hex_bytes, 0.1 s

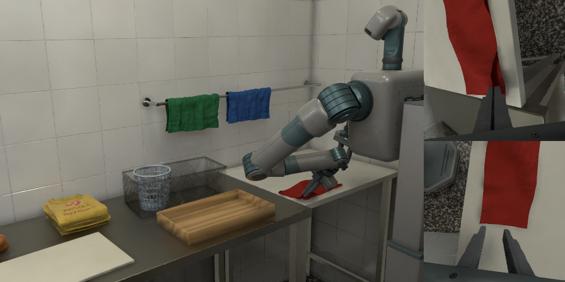R 609 609 1934, -16 97 20, -60 -26 76, 36. L 404 674 1745, -37 77 52, 45 63 -63, 2. Base. Camera 710, -1 24 97, 100 2 0

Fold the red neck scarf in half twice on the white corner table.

800800800800800800B87800800800800800800FFF800800800
